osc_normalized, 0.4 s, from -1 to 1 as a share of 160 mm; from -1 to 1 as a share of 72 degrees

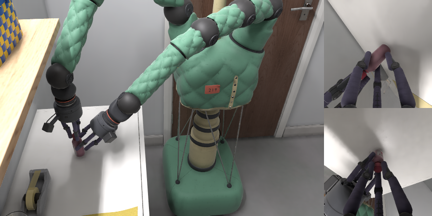R 422 -589 98, 0 0 -100, -3 -100 0, 21. L 420 -575 47, 8 -74 -67, -7 66 -75, 40. Camera 1192 -362 845, -76 7 -64, 9 100 0

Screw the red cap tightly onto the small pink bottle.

[0.001, -0.001, 0.004, 0.000, 0.000, 0.000, 0.16, 0.000, 0.005, 0.002, -0.005, 0.000, 0.002, -0.21]
